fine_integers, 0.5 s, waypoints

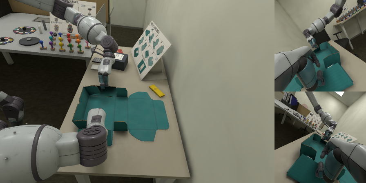R 767 -262 805, -2 31 -95, -3 95 31, 5, tips 25 40 131, 27 77 133, 9 54 85. L 757 4 804, 1 -31 -95, -4 95 -31, 4, tips 25 -40 131, 27 -76 133, 8 -54 84. Base. Camera 872 -649 1384, 9 74 -67, 99 -2 11
76671,-26154,80462,561,-30911,-4925,485,2489,4001,13076,2670,7665,13276,882,5387,8454,75747,361,80362,-642,30959,-4899,446,2477,-4009,13053,2685,-7559,13260,843,-5431,8423,0,0,0

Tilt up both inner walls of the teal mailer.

76671,-26154,80262,559,-30914,-4928,1676,2377,3170,13422,2555,8170,13493,882,5485,9249,75743,161,80162,-645,30980,-4906,1633,2364,-3182,13476,2564,-8193,13496,844,-5396,9249,-21,-37,3
